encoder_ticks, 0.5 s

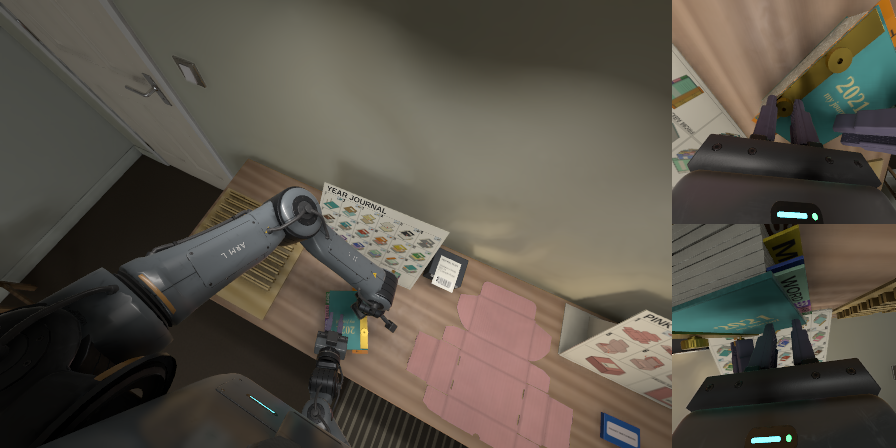R joints -21 8 -64 78 46 -5 10, 226 35 79, 78 25 -58, -30 95 0, 24. L joints 64 -5 -128 76 -50 -18 -124, 306 -30 86, 0 0 -100, -88 47 0, 23. Torso joints 754. Base. Head 29 68. Camera 210 27 982, 33 18 -93, 48 -88 0
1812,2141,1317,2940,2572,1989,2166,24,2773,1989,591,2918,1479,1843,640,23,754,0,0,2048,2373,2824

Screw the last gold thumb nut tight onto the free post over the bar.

1812,2141,1318,2940,2571,1987,2167,24,2795,1968,543,2920,1512,1872,400,0,754,0,0,2048,2373,2824
